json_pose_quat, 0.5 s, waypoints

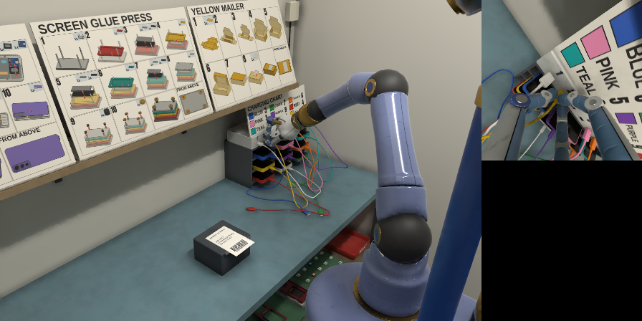R 659 -318 188, 78 1 -62, 30 -88 37, 5, tips 0 -15 146, 1 1 141, -12 8 146. Base. Camera -130 736 759, 59 -67 -45, -75 -66 0
{"arm": {"position": [0.659, -0.318, 0.188], "rotation": [0.103, 0.872, 0.224, 0.423], "gripper": 0.005, "thumb": [0.000, -0.015, 0.146], "index": [0.001, 0.001, 0.141], "middle": [-0.012, 0.008, 0.146]}, "base": [0.000, 0.000, 0.000]}

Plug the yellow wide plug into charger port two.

{"arm": {"position": [0.661, -0.317, 0.188], "rotation": [0.103, 0.871, 0.224, 0.424], "gripper": 0.010, "thumb": [0.000, -0.018, 0.145], "index": [0.002, 0.001, 0.139], "middle": [-0.016, 0.009, 0.145]}, "base": [0.000, 0.000, -0.001]}
